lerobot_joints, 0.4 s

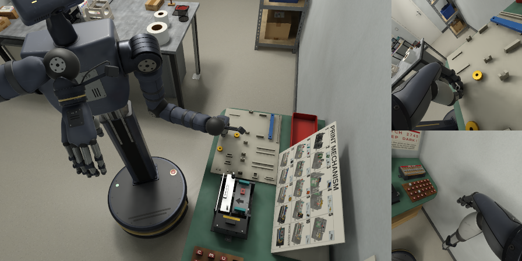R joints 121 8 -85 103 85 -96 95, 434 74 476, 0 0 -100, 100 0 0, 96, tips 15 -12 123, 21 106 124, 4 106 125, -13 107 122, -28 104 102. L joints -13 -4 44 117 -36 -115 95, 138 488 31, -6 3 -100, 89 -46 -7, 7, tips 15 -35 124, 24 -57 125, 6 -57 125, -10 -40 63, -21 -39 57. Torso joints 832. Base. Camera 861 269 1020, -61 7 -79, 22 97 -8
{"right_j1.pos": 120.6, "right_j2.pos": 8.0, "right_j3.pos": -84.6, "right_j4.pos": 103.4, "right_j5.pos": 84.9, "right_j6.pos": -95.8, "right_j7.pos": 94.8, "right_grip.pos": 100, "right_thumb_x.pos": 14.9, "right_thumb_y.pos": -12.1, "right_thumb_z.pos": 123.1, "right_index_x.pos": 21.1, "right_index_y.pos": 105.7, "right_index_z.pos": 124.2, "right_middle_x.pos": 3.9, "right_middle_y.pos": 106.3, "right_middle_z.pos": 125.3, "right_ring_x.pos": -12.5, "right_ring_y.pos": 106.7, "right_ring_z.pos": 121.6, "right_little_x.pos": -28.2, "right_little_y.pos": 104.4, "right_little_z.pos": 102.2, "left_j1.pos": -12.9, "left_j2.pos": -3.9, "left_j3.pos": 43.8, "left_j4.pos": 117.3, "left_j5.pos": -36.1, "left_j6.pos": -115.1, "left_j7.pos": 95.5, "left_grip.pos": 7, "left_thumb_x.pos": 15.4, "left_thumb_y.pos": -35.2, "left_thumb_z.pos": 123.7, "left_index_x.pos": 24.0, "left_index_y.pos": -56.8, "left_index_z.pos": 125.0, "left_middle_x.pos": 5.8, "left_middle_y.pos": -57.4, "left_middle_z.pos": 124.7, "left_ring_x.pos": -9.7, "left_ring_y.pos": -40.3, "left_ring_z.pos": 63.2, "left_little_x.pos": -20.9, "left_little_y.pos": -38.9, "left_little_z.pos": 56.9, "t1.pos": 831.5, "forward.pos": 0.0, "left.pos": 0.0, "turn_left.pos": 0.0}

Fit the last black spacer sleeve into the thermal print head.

{"right_j1.pos": 120.6, "right_j2.pos": 8.0, "right_j3.pos": -84.6, "right_j4.pos": 103.4, "right_j5.pos": 84.8, "right_j6.pos": -95.8, "right_j7.pos": 94.9, "right_grip.pos": 100, "right_thumb_x.pos": 14.9, "right_thumb_y.pos": -12.0, "right_thumb_z.pos": 123.1, "right_index_x.pos": 21.1, "right_index_y.pos": 105.6, "right_index_z.pos": 124.3, "right_middle_x.pos": 3.9, "right_middle_y.pos": 106.3, "right_middle_z.pos": 125.3, "right_ring_x.pos": -12.6, "right_ring_y.pos": 106.7, "right_ring_z.pos": 121.6, "right_little_x.pos": -28.2, "right_little_y.pos": 104.3, "right_little_z.pos": 102.2, "left_j1.pos": -8.7, "left_j2.pos": -5.4, "left_j3.pos": 40.3, "left_j4.pos": 121.7, "left_j5.pos": -42.7, "left_j6.pos": -115.1, "left_j7.pos": 85.1, "left_grip.pos": 0, "left_thumb_x.pos": 16.4, "left_thumb_y.pos": -50.4, "left_thumb_z.pos": 118.7, "left_index_x.pos": 22.0, "left_index_y.pos": -48.1, "left_index_z.pos": 122.3, "left_middle_x.pos": 5.7, "left_middle_y.pos": -50.6, "left_middle_z.pos": 121.7, "left_ring_x.pos": -9.6, "left_ring_y.pos": -40.3, "left_ring_z.pos": 58.5, "left_little_x.pos": -20.0, "left_little_y.pos": -39.9, "left_little_z.pos": 54.2, "t1.pos": 832.0, "forward.pos": 0.0, "left.pos": 0.0, "turn_left.pos": 0.0}
